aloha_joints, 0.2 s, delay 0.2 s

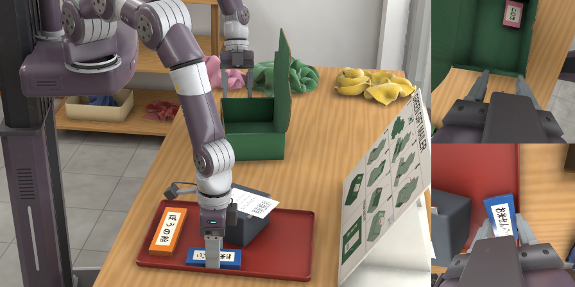R joints 55 61 24 68 0 27 -47, 321 -562 26, 0 0 -100, -14 -99 0, 54. L joints 6 26 64 67 48 36 -139, 422 127 85, -1 -43 -90, -100 2 0, 60. Torso joints 793. Base. Camera 262 -1771 896, 5 89 -45, 100 -5 0
[0.098, 0.462, 1.118, 1.165, 0.832, 0.622, -2.430, 0.64, 0.960, 1.061, 0.411, 1.193, -0.001, 0.476, -0.823, 0.57, 0.793, 0.000, 0.000, 0.000]

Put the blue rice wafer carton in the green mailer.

[0.089, 0.476, 1.119, 1.159, 0.832, 0.605, -2.421, 0.64, 0.947, 0.799, 0.406, 1.362, 0.006, 0.580, -0.824, 0.56, 0.792, 0.000, 0.000, 0.000]
